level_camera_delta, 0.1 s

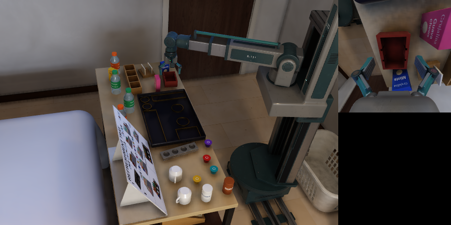R 47 1166 1694, 0 100 0, -99 0 -15, 96. Base. Camera 1225, 2 66 75, 100 -4 0

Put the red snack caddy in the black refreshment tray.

R501506500
